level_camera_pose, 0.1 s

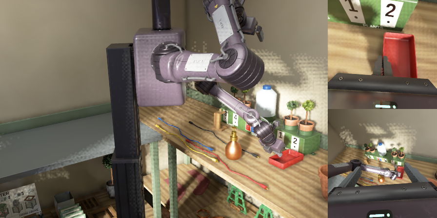R 298 136 1234, 42 50 76, 84 11 -54, 110. L 534 731 1439, 53 77 36, 56 0 -83, 2. Base. Camera 758, -1 32 95, 100 4 0
R574534558542550576584511446110 L634683610553577536556500417002 B500500500

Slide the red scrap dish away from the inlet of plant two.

R574534558542550576584510446110 L635681607553577536556500417005
